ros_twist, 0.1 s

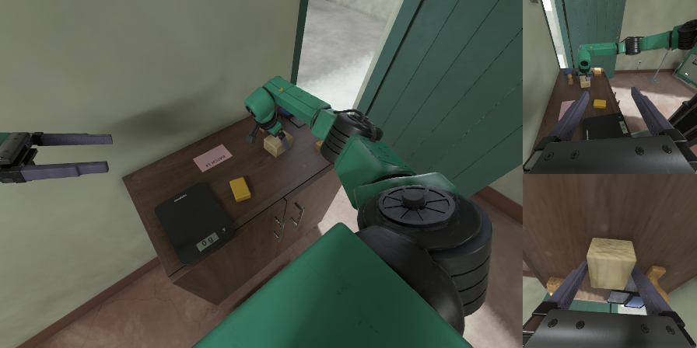R 529 -441 836, 3 -41 -91, 100 9 -1, 80. L 484 26 1130, -27 -91 -30, -95 22 20, 80. Camera 113 -45 1414, 46 -35 -81, -61 -80 0

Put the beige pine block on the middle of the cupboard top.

right_twist: {linear: {x: 0.000, y: -0.007, z: -0.018}, angular: {x: 0.00, y: 0.00, z: 0.00}}
right_gripper: {position: 0.080}
left_twist: {linear: {x: 0.000, y: 0.000, z: 0.000}, angular: {x: 0.00, y: 0.00, z: 0.00}}
left_gripper: {position: 0.080}
